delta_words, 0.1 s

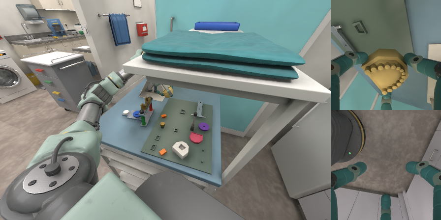R 482 423 -161, 0 100 0, 81 0 -59, 70, tips 0 -43 147, 38 22 147, -37 21 147. L 17 366 605, 51 85 10, -86 50 12, 65, tips 0 40 146, 36 -19 146, -36 -20 146. Base. Head 34 40. Camera 480, 0 65 76, 100 0 0

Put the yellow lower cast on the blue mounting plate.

R right 0 tipaway 0 close 1t500500500i499500499m500500500 L left 78 up 32 near 7 tipaway 4 cw 1 tipleft 7 close 15t500493499i487504497m513506497 B500500500
